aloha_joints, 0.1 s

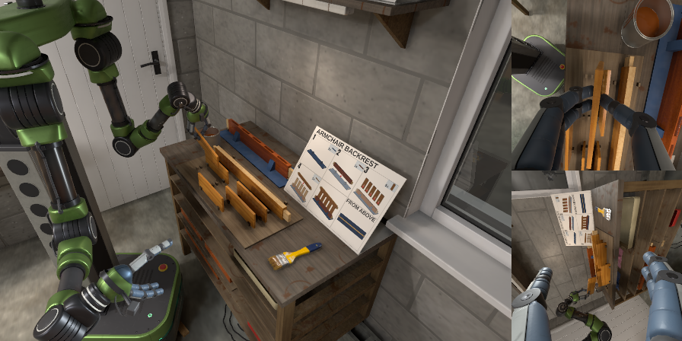R joints 69 8 96 115 -106 115, 403 -459 218, 65 67 -35, -29 -21 -93, 126, tips 0 -75 146, 12 74 147, -12 74 147. L joints -12 -2 141 141 107 20, 400 247 194, -6 20 -98, 83 56 6, 3, tips 0 10 144, 12 -10 146, -12 -10 147. Torso joints 610. Base. Camera 640 -993 901, 0 81 -59, 100 0 0
[-0.206, -0.034, 2.454, 2.463, 1.861, 0.342, 0.02, 0.000, 0.010, 0.144, 0.012, -0.010, 0.146, -0.012, -0.010, 0.147, 1.201, 0.143, 1.670, 2.006, -1.845, 2.004, 1.00, 0.000, -0.075, 0.146, 0.012, 0.074, 0.147, -0.012, 0.074, 0.147, 0.610, 0.000, 0.000, 0.000]

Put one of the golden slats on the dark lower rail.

[-0.145, 0.108, 2.362, 2.328, 1.925, 0.089, 0.00, 0.000, -0.011, 0.133, 0.012, 0.007, 0.139, -0.012, 0.010, 0.137, 1.202, 0.142, 1.671, 2.006, -1.846, 2.005, 1.00, 0.000, -0.075, 0.146, 0.012, 0.074, 0.147, -0.012, 0.074, 0.147, 0.610, 0.000, 0.000, 0.000]
